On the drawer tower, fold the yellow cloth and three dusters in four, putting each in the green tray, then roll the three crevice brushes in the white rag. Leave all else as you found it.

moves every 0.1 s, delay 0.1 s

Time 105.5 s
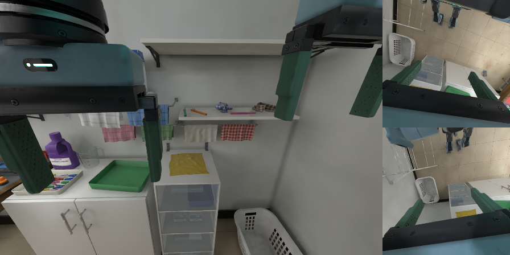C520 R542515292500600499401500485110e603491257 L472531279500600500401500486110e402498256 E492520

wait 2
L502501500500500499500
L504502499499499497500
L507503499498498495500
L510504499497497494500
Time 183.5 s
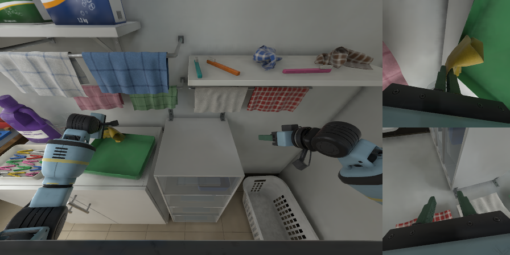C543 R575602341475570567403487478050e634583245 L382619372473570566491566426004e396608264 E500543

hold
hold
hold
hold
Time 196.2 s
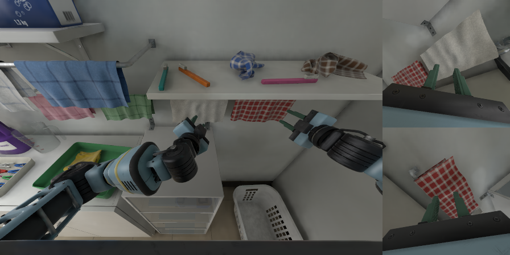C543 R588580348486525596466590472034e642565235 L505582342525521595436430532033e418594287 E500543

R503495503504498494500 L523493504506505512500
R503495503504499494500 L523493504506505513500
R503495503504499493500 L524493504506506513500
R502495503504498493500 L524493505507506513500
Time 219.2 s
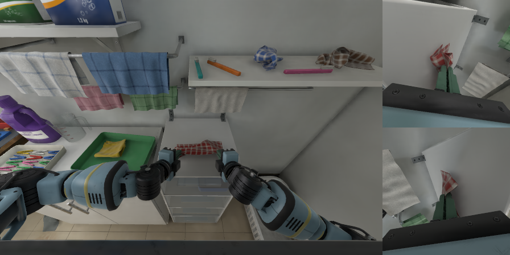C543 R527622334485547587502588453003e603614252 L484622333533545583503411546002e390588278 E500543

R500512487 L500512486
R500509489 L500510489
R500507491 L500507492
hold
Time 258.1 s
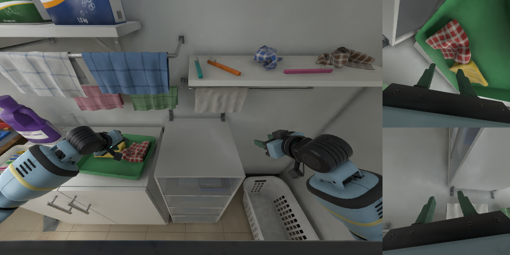C543 R569601336488564576407520469051e613610244 L415623346501581558420536451049e371591251 E500543

L503505508496514505500
L503505508497513506500
L503505508497513506503
L503506509497513507500
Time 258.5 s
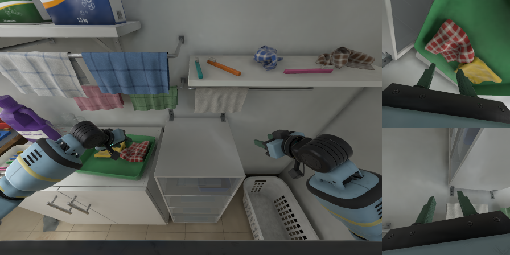C543 R569601336488564576407520469051e613610244 L416626350505585553409526467049e372590256 E500543

L503507509498513507503
L503509509498513507500
L503510509498513508500
L503511509499513508500
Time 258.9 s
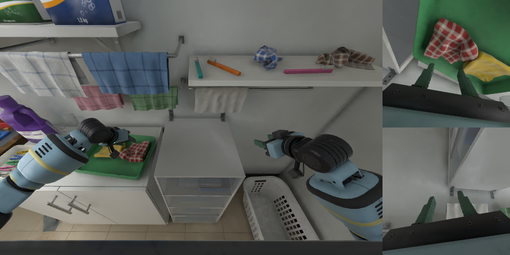C543 R569601336488564576407520469051e613610244 L417629354506587549402515485054e375589260 E500543

L503512508498513508503
L502513506498513507500
L501514505498512507500
L501517503499509505500
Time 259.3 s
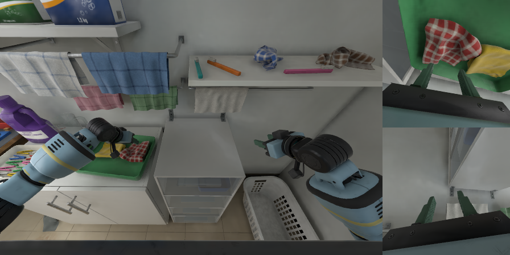C543 R569601336488564576407520469051e613610244 L418635357505589545400504505057e378589264 E500543

L500519501500505503500
L499523499e502504499
L500522500
L500518500
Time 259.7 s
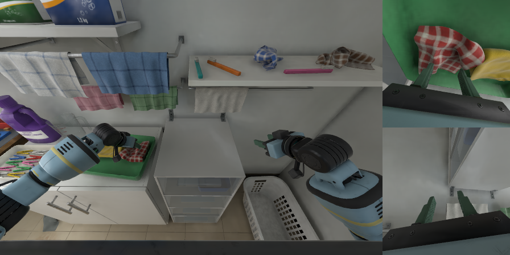C543 R569601336488564576407520469051e613610244 L418643357505590544401500511057e379591265 E500543

L500515499
L500508500
L500503500
hold
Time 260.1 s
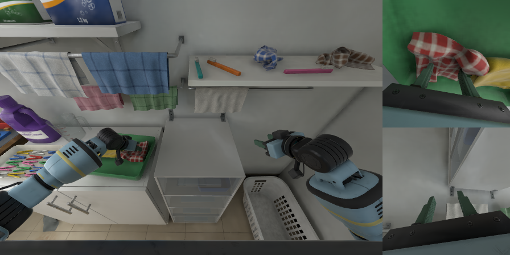C543 R569601336488564576407520469051e613610244 L418648357505590544401500511057e381593265 E500543

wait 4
L500501500
L500502500
L500502500
hold
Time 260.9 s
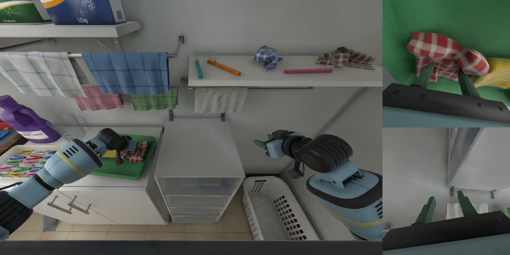C543 R569601336488564576407520469051e613610244 L418649357505590544401500511057e381593265 E500543

L500501500500500500505
hold
L500501500
hold
L500502500500500500505
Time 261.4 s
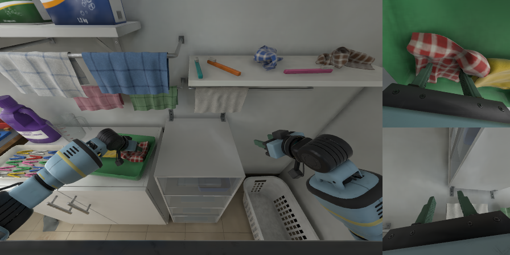C543 R569601336488564576407520469051e613610244 L418649357505590544401500511062e381593265 E500543

hold
L500501500
hold
L499501500499500500505
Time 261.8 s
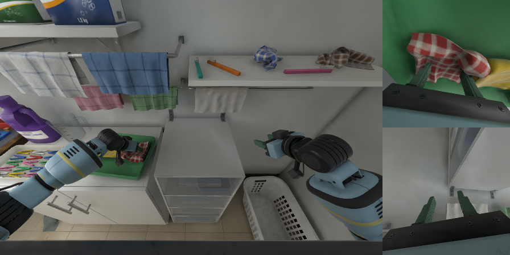C543 R569601336488564576407520469051e613610244 L418649357505590544401500511067e381593265 E500543

hold
hold
hold
L500501500500500500506
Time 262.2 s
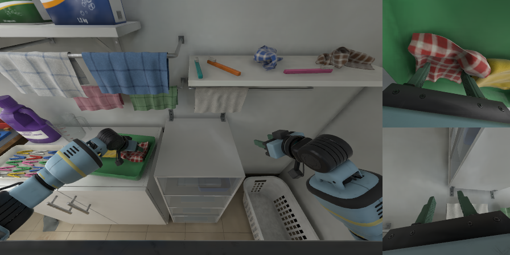C543 R569601336488564576407520469051e613610244 L418649357505590543401500511072e381593265 E500543

hold
hold
hold
L500501501500500500505
hold
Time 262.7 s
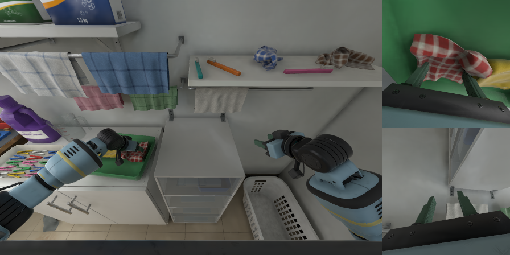C543 R569601336488564576407520469051e613610244 L418649357505590544401500511081e381593265 E500543

L500501500
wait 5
L500495500
L500488500
L500481501
L500477500
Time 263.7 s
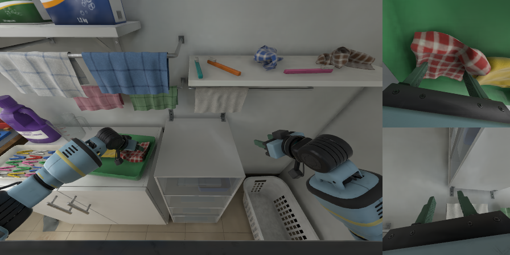C543 R569601336488564576407520469051e613610244 L418647357505590544401500511082e380593265 E500543

L501474500500500499500
L501474499501500499497
L502475497502500499500
L504475494503500499496
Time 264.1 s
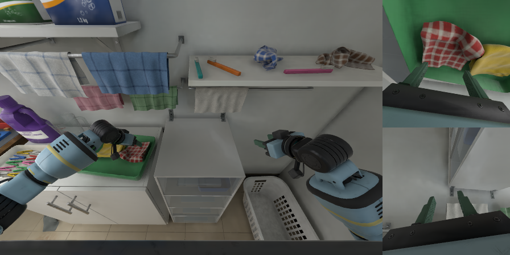C543 R569601336488564576407520469051e613610244 L418636357505590544401500511081e378589265 E500543

L506477491504501500500
L508478488504501500500
L510479485503500499500
L512479482503500499495
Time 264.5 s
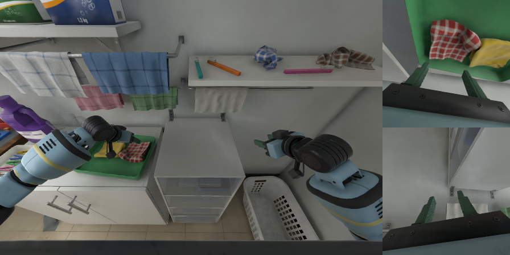C543 R569601336488564576407520469051e613610244 L421626353506587549401500512077e375587263 E500543

L514481479503500500500
L516482477504501500500
L516484476503501499500
L515486477503500499500
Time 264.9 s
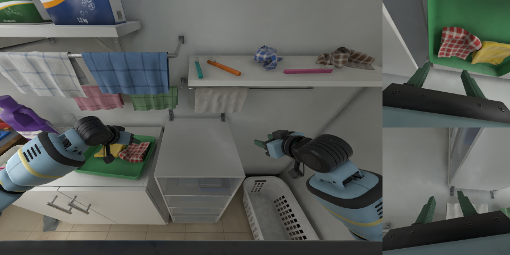C543 R569601336488564576407520469051e613610244 L427617345507584554401500512072e372585260 E500543

L513490481502500500500e496496497
L511493485502500500497
L505496492
hold
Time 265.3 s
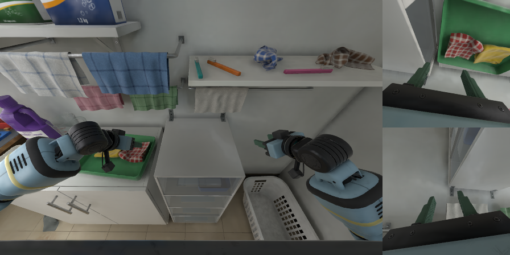C543 R569601336488564576407520469051e613610244 L432612336507582557401500512070e370584258 E500543

hold
hold
hold
R501492499500499501500
R502484499501498502500
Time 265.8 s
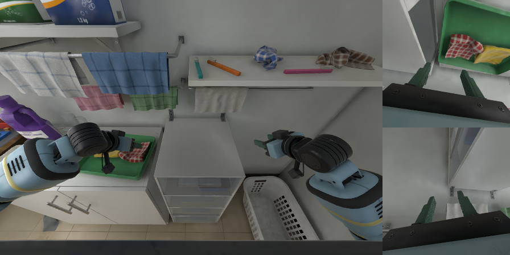C543 R569601336488564576407520469051e613610244 L432612336507582557401500512069e370584258 E500543

R503474499501497504500
R504468499501496505500
R504463499502496505500
R503461499502495505500
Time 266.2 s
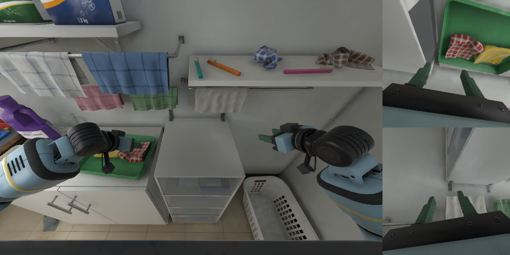C543 R570590336482562576408516465051e616606248 L433612336507582557401500512069e370584258 E500543

R503459499502495506500
R503460499502495506500
R501459500502497505500
R500457500502500504500e501481526
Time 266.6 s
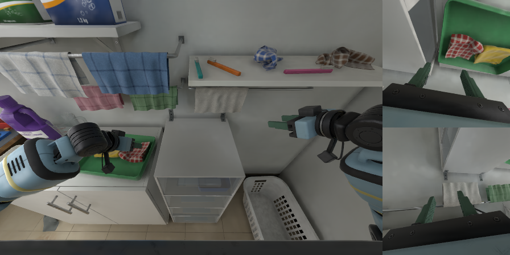C543 R571573335472558576409509459051e618600254 L433612336507582557401500512069e370584258 E500543

R499454500501502504500e499476531
R498452501500504503500e500468532
R498450501500506503500e510455526
R497452501501506503500e516448517
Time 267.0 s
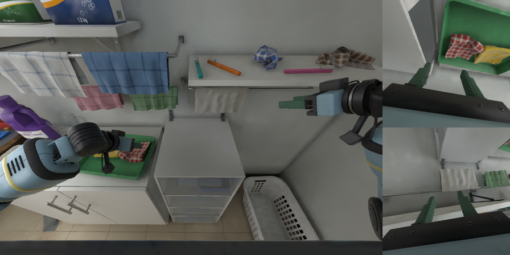C543 R571554335470555578408505461051e619589267 L433612336507582557401500512069e370584258 E500543

R497458502501506503500e511454514
R496462503501506503500e505460512
R495475506501506502500e499474511
R495484511503506502500
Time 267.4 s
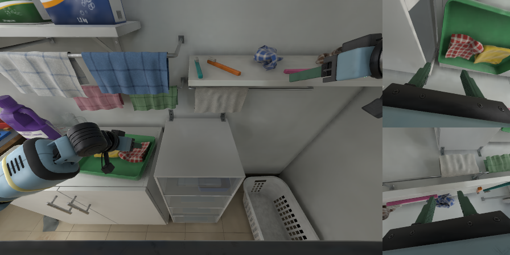C543 R569535336475554581404501470051e623569274 L432612336507582557401500512069e370584258 E500543

R492491522504507502500
R491494531504507501500
R491497531503506501500
R494499525503505500500
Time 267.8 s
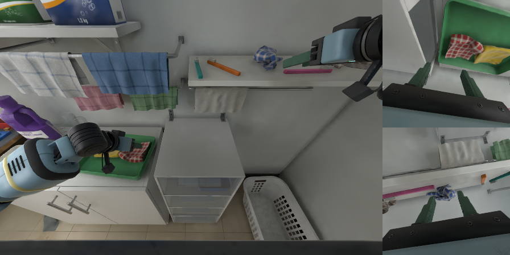C543 R566530345483549585402500480051e618565280 L432612336507582557401500512069e370584258 E500543

R497499513
R499500504501501500500
hold
hold
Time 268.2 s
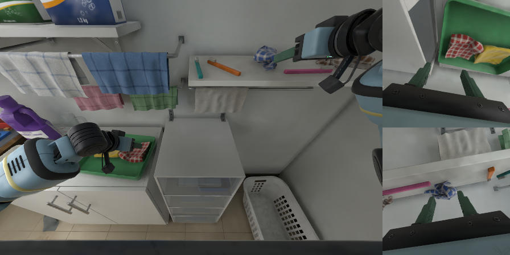C543 R565530352487547587401500485051e615565283 L433612336507582557401500512069e370584258 E500543

R499501503
R499503506500500500497
R498505509
R498506511
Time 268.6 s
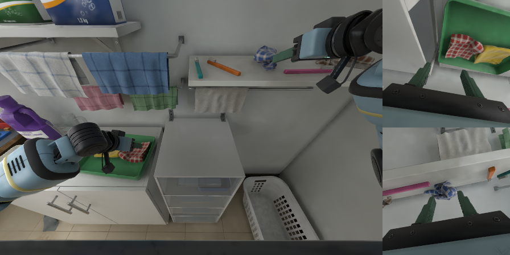C543 R564531353487547587401500485049e614565284 L433612336507582557401500512069e370584258 E500543

R498507512
R497507513
R497506513
R497505512501500500497
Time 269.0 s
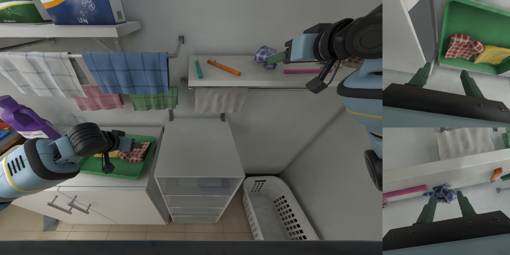C543 R563533358487547587401500485048e613567285 L432612336507582557401500512069e370584258 E500543

R498505510
R499504507
hold
hold
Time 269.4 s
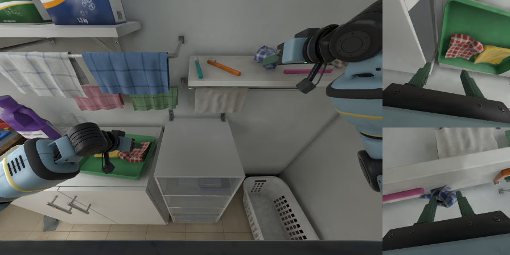C543 R562535362487547587401500485045e611568285 L433612336507582557401500512069e370584258 E500543

hold
R500500500
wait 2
R500500500500500500460
R500500500500500500460
R500500500500500500460
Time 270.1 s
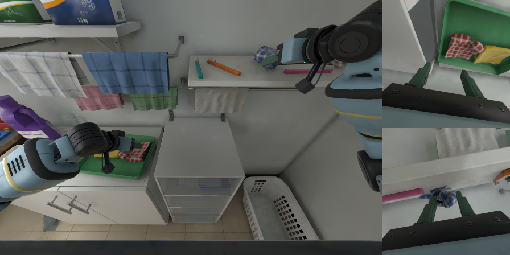C543 R562536363487547588401500485043e611568286 L433612336507582557401500512069e370584258 E500543

R500500500500500500472
hold
hold
hold
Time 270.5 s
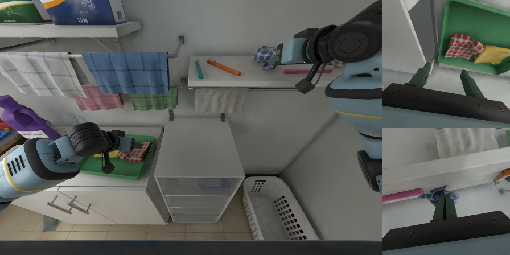C543 R562536363487547588401500485003e611568286 L433612336507582557401500512069e370584258 E500543

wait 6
R499495500500499500500
R498490499
R496484498501498501500
R495481498502498501500
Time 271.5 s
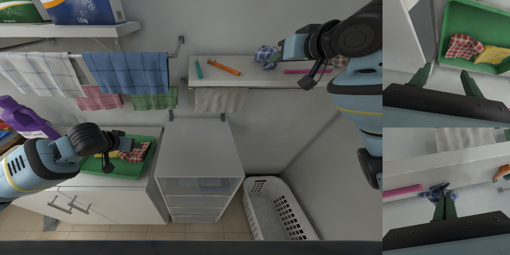C543 R562533362486546587401500484003e611567286 L432612336507582557401500512069e370584258 E500543

R495478498503497500500
R495476498503497500500
R495475498503497501500
R495475498503497501500
